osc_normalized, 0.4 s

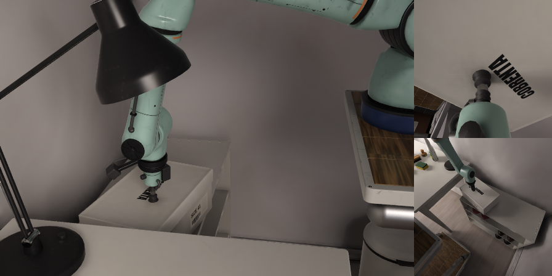R 792 -54 115, 7 -7 -100, 77 -63 10, 0. Camera 469 877 703, 18 -90 -40, -98 -19 -2

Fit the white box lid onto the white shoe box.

[0.002, 0.005, 0.016, 0.000, 0.000, 0.000, -1.00]
